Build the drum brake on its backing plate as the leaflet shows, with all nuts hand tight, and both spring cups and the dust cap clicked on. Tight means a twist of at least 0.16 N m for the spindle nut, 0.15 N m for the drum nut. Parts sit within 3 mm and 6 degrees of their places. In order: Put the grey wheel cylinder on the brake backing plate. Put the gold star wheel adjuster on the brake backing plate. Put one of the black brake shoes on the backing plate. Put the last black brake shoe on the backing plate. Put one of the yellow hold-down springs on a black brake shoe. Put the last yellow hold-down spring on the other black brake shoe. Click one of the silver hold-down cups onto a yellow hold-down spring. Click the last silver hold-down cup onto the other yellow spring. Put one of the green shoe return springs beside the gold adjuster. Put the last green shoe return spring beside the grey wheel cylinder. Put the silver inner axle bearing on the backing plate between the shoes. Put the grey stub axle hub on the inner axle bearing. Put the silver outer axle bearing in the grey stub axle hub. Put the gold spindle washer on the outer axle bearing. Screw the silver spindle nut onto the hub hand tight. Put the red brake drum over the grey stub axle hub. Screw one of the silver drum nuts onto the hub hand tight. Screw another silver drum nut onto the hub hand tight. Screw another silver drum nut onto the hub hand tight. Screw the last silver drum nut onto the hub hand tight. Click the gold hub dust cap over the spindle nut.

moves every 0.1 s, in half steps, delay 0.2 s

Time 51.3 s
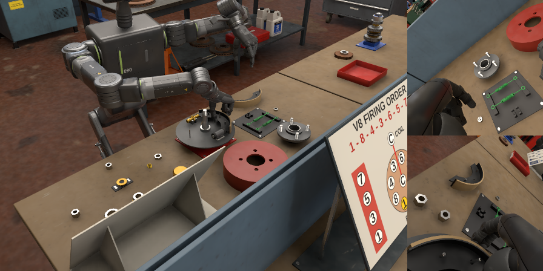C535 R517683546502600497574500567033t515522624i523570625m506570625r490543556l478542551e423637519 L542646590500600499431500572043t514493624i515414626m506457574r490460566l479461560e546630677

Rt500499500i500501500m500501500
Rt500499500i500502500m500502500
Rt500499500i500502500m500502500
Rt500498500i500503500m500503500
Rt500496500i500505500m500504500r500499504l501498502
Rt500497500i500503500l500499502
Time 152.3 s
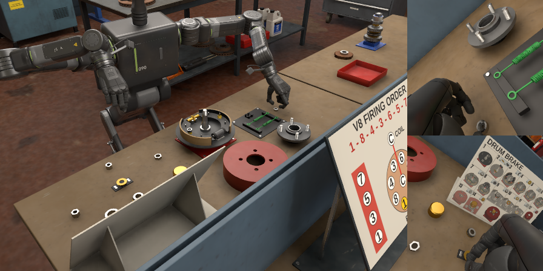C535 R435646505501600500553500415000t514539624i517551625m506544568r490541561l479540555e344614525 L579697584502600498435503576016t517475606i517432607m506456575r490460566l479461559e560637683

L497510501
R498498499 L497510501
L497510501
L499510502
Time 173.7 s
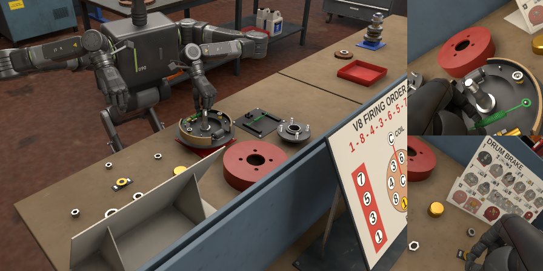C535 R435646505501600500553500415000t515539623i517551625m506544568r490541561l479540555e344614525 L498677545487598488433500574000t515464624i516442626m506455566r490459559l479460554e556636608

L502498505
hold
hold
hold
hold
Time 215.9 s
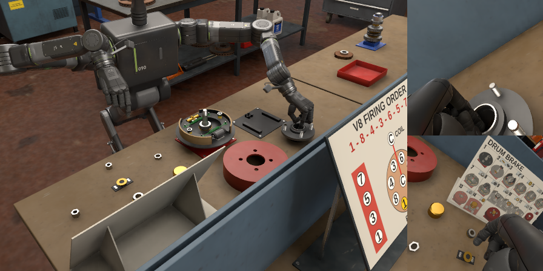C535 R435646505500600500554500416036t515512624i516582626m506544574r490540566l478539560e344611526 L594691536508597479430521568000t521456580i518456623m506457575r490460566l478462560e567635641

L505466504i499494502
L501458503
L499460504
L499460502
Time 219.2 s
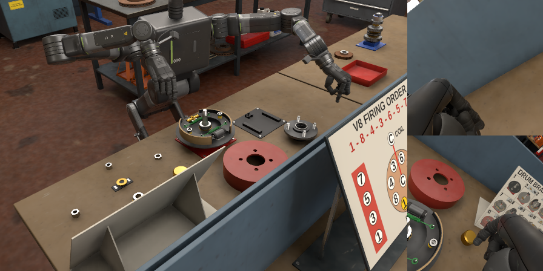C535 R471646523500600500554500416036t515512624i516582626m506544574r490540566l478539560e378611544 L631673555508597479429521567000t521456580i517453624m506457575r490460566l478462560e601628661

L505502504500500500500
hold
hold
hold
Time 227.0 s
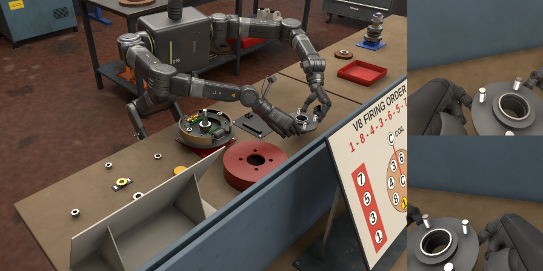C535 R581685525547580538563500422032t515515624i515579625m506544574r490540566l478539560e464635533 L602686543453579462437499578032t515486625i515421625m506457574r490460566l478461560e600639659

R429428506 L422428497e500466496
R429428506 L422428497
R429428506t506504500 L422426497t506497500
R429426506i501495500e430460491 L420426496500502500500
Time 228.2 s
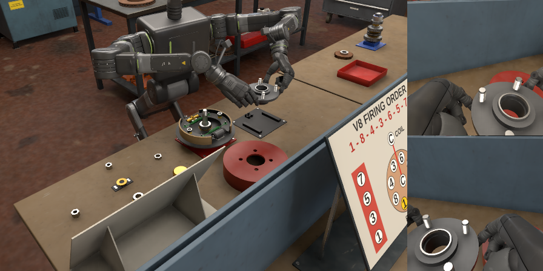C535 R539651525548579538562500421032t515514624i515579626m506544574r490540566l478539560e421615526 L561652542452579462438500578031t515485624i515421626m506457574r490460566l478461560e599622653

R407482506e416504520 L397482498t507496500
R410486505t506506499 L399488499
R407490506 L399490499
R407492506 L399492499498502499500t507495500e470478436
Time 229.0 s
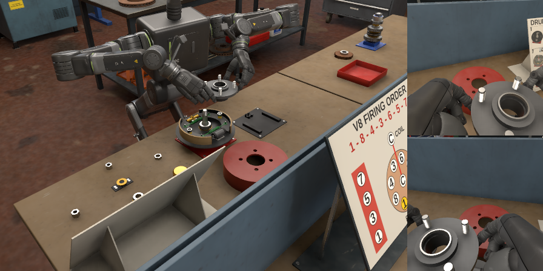C535 R502648524548579537561500421032t515515624i515579626m506544574r490540566l478539560e386621535 L524648541452580463438500579031t515485625i515421625m506457574r490460566l478461560e591614632

R475536507 L470536501
R496522509 L489522500
R503506510 Li501504500
R505494509 Lt507496500
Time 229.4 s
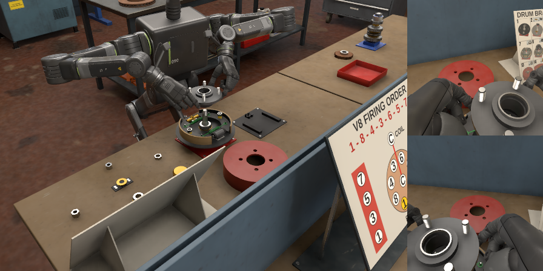C535 R491653524548579537561500421031t515515624i515578625m506544574r490540566l478539560e376626541 L513653541452580463439500579031t515485624i515421625m506457574r490460566l478461560e586616624

R503492508i502495500 L495492502
hold
Rt507505500
hold
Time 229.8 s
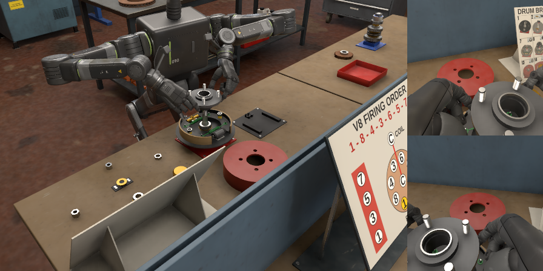C535 R491656524548579537561500421031t515515624i515579625m506544574r490540566l478539560e375627542 L512656541452580463439500579031t515485624i515421625m506457574r490460566l478461560e586617623

R505494509 L497494501
R505508509499500497500 L499506502498500499500
R507524509497500497500 L499522502
R505536509 L499534502499500497500e497518490
R505540509i501495501 L497538501e499520491
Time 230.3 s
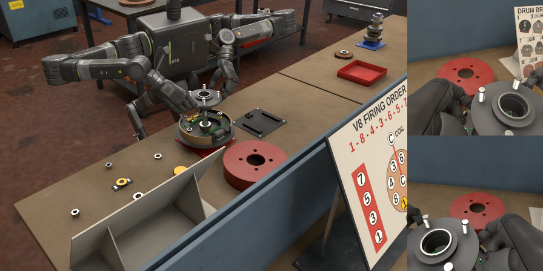C535 R491657524548579537561500421031t515515624i515579625m506544574r490540566l478539560e375627542 L512657541452580463439500579031t515485624i515421625m506457574r490460566l478461560e586618623

R505540509 L497540501e499524491
R503540508 L495540502e499528491
R503534508 L496534500e497526490
R503526508i502494499 L496524500e499520493
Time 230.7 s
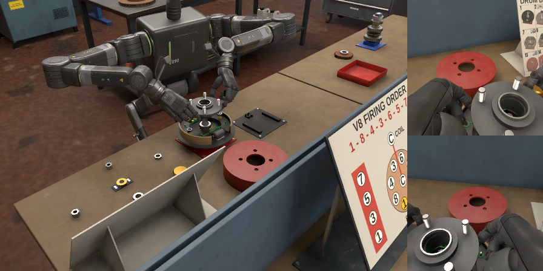C535 R491666524549579537561499421032t515515624i515579626m506544574r490540566l478539560e375629542 L513666541453580463438501579031t515485624i515421625m506457574r490460566l478461560e586622622

L497512501e498514495
R505498509i502494499 Le499502497
hold
hold
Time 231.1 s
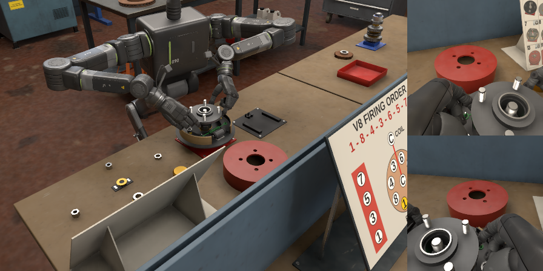C535 R491673524549579537561499421032t515515624i515579626m506544574r490540566l478539560e375631542 L513673541453580463439501579031t515485624i515421625m506457574r490460566l478461560e587627621

R504492506t506505500 L496492500t506496501
R504500506499498497500 L496498499
R504508506500498496500 L496506499498500499500
R506512507 L496512499t506495500
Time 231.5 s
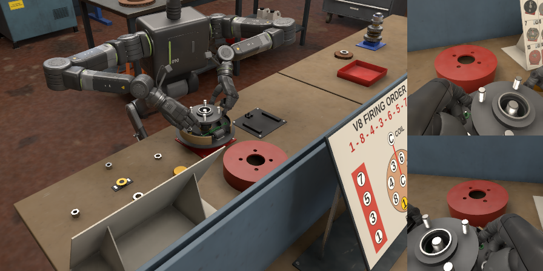C535 R491673524549579537561499421031t515515624i515578625m506544574r490540566l478539560e375631542 L513674542453580463439501579031t515485624i515421625m506457574r490460566l478461560e587627621

R506512507 L496512500i501504501
R505504509 L497504501t506495499
hold
Ri501495499
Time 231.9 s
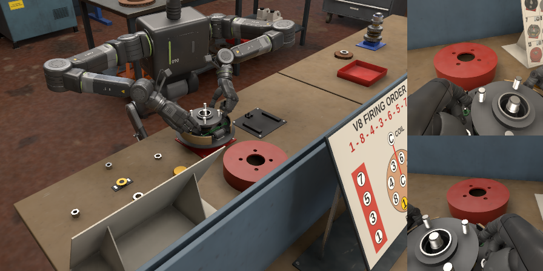C535 R491677524549579537562498421032t515515625i515578625m506544574r490540566l478539560e375632541 L513677541454580463439501579032t515486625i515421626m506457574r490460566l478461560e586629621

Li501505499
Ri501495500
R504496506t505506499 L496496499498500499500i502504499
R504504506499500497500 L496502499
R504506506 L496504500
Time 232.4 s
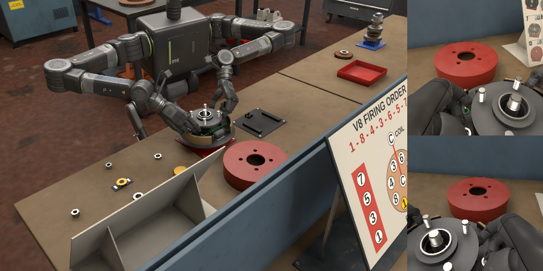C535 R491678524549579537562498421032t516515625i515578625m506544574r490540566l478539560e375632541 L513678542454580462438501579031t515485624i515422626m506457574r490460566l478461560e586630621

Lt506495500
L496496500
Rt504503500i501496500 Li501504500
hold
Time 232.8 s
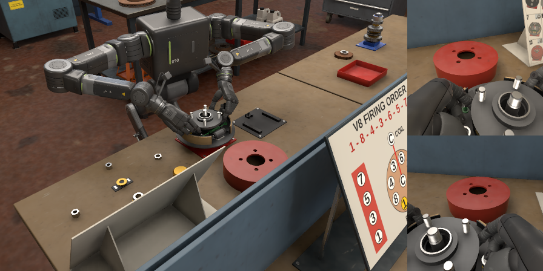C535 R491679524550578537562498421029t516517624i515577625m506544574r490540566l478539560e375633541 L513679541454580462438502579030t516484624i516422625m506457574r490460566l478461560e586631620

Ri501497500 L497494501
R497494501t503502501 L504494506i500503500
R491494496i501498500 L511494511t504497500
R484494491 L516494513e512492518
R483492489t501501500 L520490514i500501500
R485476490t498499500i499502500 L518476514t500499500i499498500
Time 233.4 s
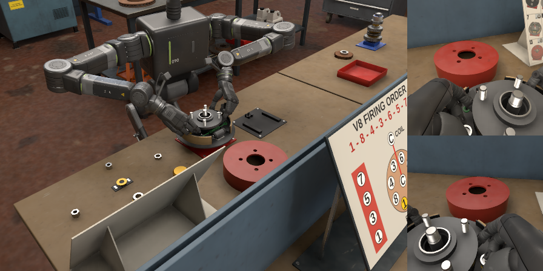C535 R490679523550578537562498421028t518517625i516576625m506544574r490540566l478539560e375633542 L513679542454580462439502579028t518483625i516424625m506457574r490460566l478461560e587631621

R487458490t497497500i499503500 L514458512t497502500i499497500
R487442490 L514444512t496503500
R485440490t498498500 L517440516e509458525
R485446490e490488509 L517446516t498502500e510458528
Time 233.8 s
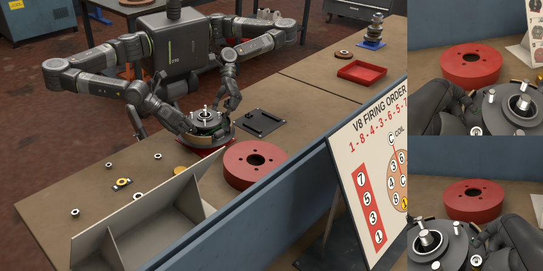C535 R487675521550578537561497421029t517517625i515577625m506544574r490540566l478539560e372632544 L517675544454580462438502579027t519482625i515423625m506457574r490460566l478461560e589628625

R486458492 L514456514e506470522
R493472495 L510474508
hold
hold
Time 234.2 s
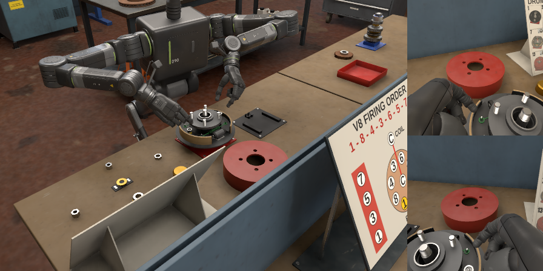C535 R484665518550578537562497421031t515515625i515578625m506544574r490540566l478539560e370630546 L520665547454580462438502579030t515485625i515422625m506457574r490460566l478461560e591621630

R501498503
hold
hold
hold
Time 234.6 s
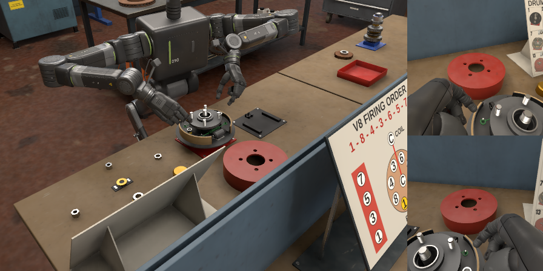C535 R484664518550578537562497421031t515515625i515578625m506544574r490540566l478539560e370630546 L520664547454580462439502579031t515485625i515422625m506457574r490460566l478461560e591621631

R502498505 L502498505
L504498506
hold
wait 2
R490502483496498505500t500499500i500501500 L516492515504500495500
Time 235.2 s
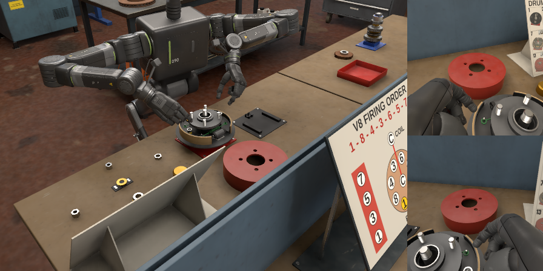C535 R484664518550578537562497421031t515515625i515578625m506544574r490540566l478539560e370630546 L521664547454580462438502579031t515485625i515422625m506457574r490460566l478461560e592621632

R478510463490496509500 L535486531506502490500
R464518438484492513500 L558476549510502485500
R457522425481490516500e501502498 L571472559514502482500e521464577
R451526413477490519500e510498491 L579468566514502480500e515464588
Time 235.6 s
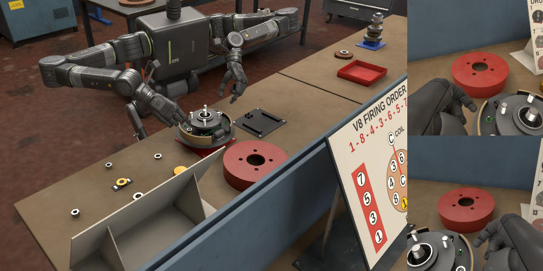C535 R482665514548581535563497422032t515515625i515579625m506544574r490540566l478539560e370630546 L524663550457583464439502579031t515485625i515422625m506457574r490460566l478461560e593619635

R451526413477490519500 L581470567517502479500e516472588
R448530410477490521500 L583472568517502479500e514482589
R449526411478488522500 L581468567517502479500
R449528411478488522500 L581468567517502479500
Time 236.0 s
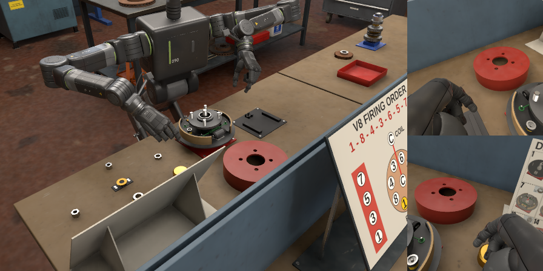C535 R472671497535590526568494427032t515514625i515579625m506544574r490540566l478539560e372630544 L539658562468591473440503580031t515485625i515422625m506457574r490460566l478461560e597613651

R449528411478488522500 L581470567517502479500
R449530411478488522500 L583470568517502479500
R449528411480488522500 L581472567517502479500
R452530416480488522500 L578472563517502479500e494502562
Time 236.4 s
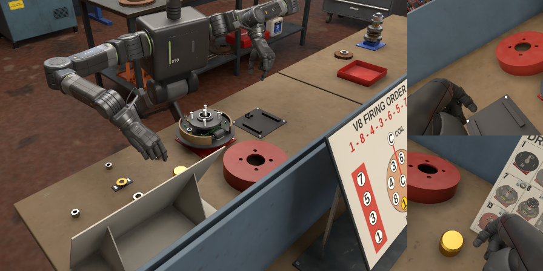C535 R461678479520597515575494434032t515514625i515579625m506544574r490540566l478539560e377630540 L556653576481597484442502581031t515485625i515422625m506457574r490460566l478461560e598612668

R456532422483490521500 L573474559516502481500
R465536441487492516500e533506481 L560478550513502484500
R479532466492496510500e522504487 L543484537509502488500
R491520486494498504500 L524490520505500493500
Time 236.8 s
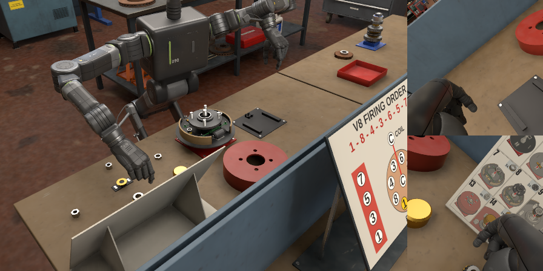C535 R451684461505600504581498441032t515514625i515579625m506544574r490540566l478539560e384632535 L572647589495600495443501582031t515485625i515422625m506457574r490460566l478461560e597613681

L509494510503500497500
hold
R499496502499500502500
hold
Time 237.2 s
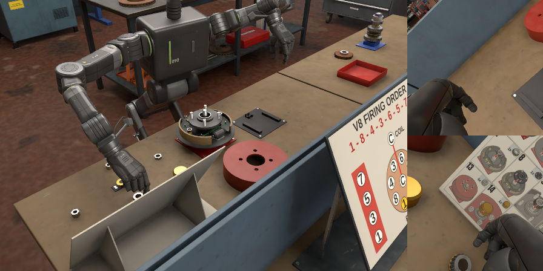C535 R448689456501600500582500443032t515514625i515579625m506544574r490540566l478539560e387633533 L578646594500600500443500582031t515485625i515422625m506457574r490460566l478461560e597615685

hold
hold
hold
L497500501
hold
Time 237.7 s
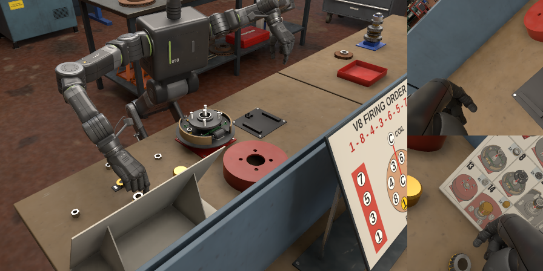C535 R448689455500600500582500443032t515514625i515579625m506544574r490540566l478539560e388632533 L578645594500600500443500582031t515485625i515422625m506457574r490460566l478461560e597614685

hold
hold
R499514502
R497532501501500498500
R499540502
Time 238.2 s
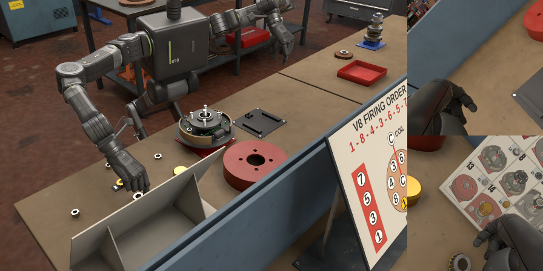C535 R448689455500600500582500443032t515514625i515579625m506544574r490540566l478539560e388632533 L578646593500600500443500582031t515485625i515422625m506457574r490460566l478461560e597614684

R500534500
R499520502
hold
hold
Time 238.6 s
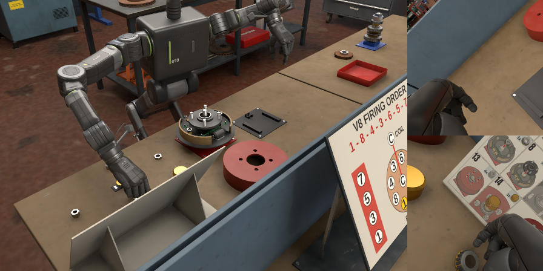C535 R448696455500600500582500443032t515514625i515579625m506544574r490540566l478539560e388635533 L578646593500600500443500582031t515485625i515422625m506457574r490460566l478461560e597614684

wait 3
Rt500500499
R500498500
hold
hold
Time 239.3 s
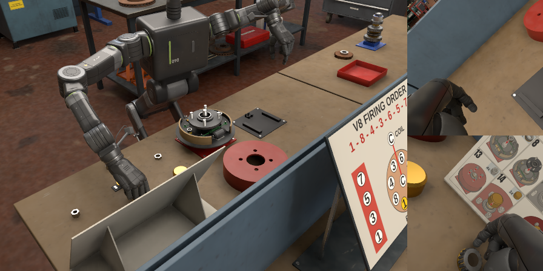C535 R448698455500600500582500443032t515514624i515579625m506544574r490540566l478539560e388636533 L578646593500600500443500582031t515485625i515422625m506457574r490460566l478461560e597614684

hold
Rt500505500i500495500
hold
Ri500495500
Rt500504501i500495500
Ri500495500
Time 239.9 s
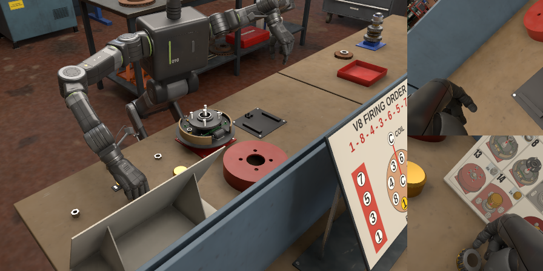C535 R448698455501600500582500443027t515518624i515576625m506544574r490540566l478539560e389636533 L578646593500600500443500582031t515485625i515422625m506457574r490460566l478461560e597614684

Rt500503500i500494500
Rt500505500i500494500
Rt500502500i500498500
Rt500507499i501493499m500500499r500500499l501500499
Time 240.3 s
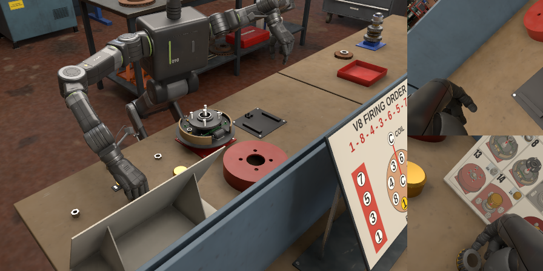C535 R448697455501600500582500443022t515521625i515572626m506544574r490540566l478539560e389636533 L578646593500600500443500582031t515485625i515422625m506457574r490460566l478461560e597614684

Rt501512497i502488497m500500497r500500497l501500497
Rt501515496i502484496
Rm500500497r500500497l501500497
Rt501516497i502484496m500500497r500500497l501501497
Rm500500497
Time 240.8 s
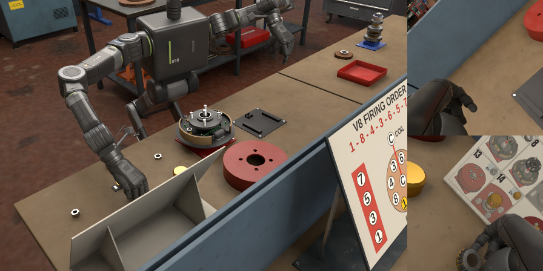C535 R448697455501600500582499443019t515523624i515570626m506544571r490540564l479539557e388636533 L578646593500600500443500582031t515485625i515422625m506457574r490460566l478461560e597614684

R499492502m500500497r500500497l500500498
R499480502m500500497r500501497l500500498
R499460502
R501440503m500500497r500501498l500501498
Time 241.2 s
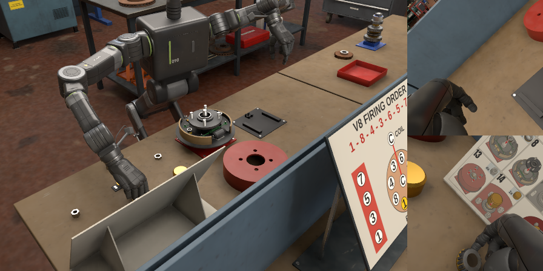C535 R448697455500600500582500443019t515523625i516570626m507544568r490540560l479540554e388636533 L578646593500600500443500582031t515485625i515422625m506457574r490460566l478461560e597614684

R505420509e495468502
R511402515
R525400534m500501498r500501499l500501499 L501498503
R540414557
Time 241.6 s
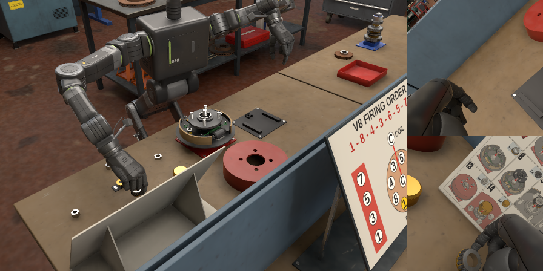C535 R448687455501600500582500443019t515523625i516570626m507544564r490541557l479540552e387632534 L578646593500600500443500582031t515485625i515422625m506457574r490460566l478461560e597614684

R551432576
R556448585500498500500r499501499l500501500
R562456592e487480510
R564458592
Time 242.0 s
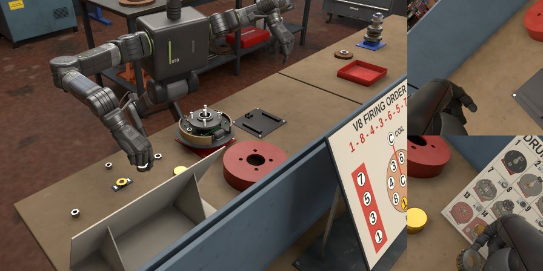C535 R455671465501600500582499443020t515523625i516570626m507545562r490542557l478541551e383627536 L578646593500600500443500582031t515485625i515422625m506457574r490460566l478461560e597614684

R564458592
R562464592502498501500
R564468592
R566474593e519474495
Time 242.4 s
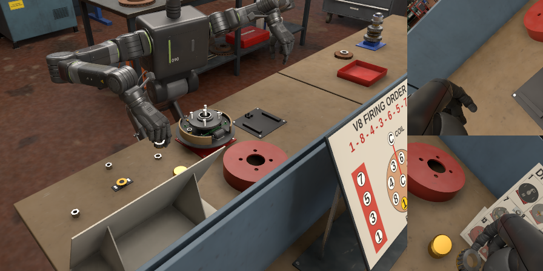C535 R467662483501600500583499444020t515523625i516570626m507545562r489542556l478542551e381623538 L578646593500600500443500582031t515485625i515422625m506457574r490460566l478461560e597614685

R565484595500498500500
R565492595
R565494595
R565500595
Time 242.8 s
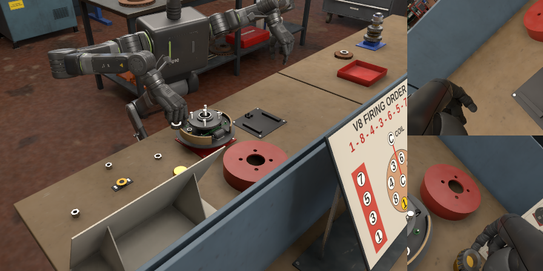C535 R480658501500600500583500445020t515523625i516570626m507545562r489542556l478542551e385619537 L578646593500600501443500582031t515485625i515422625m506457574r490460566l478461560e597615684

R565502595e555472481
R564504592500498500500t502515496r500501500e563468482
R553508577e555474485
R537518558
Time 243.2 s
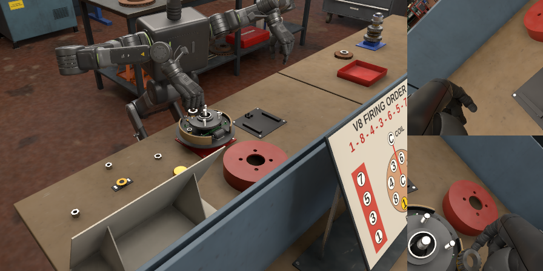C535 R493658520500600500584500445020t515523625i516570626m507545562r489542556l478542551e394614533 L578646593500600500443500582031t515485625i515422625m506457574r490460566l478461560e597615684

R520518532
R506510513
hold
hold
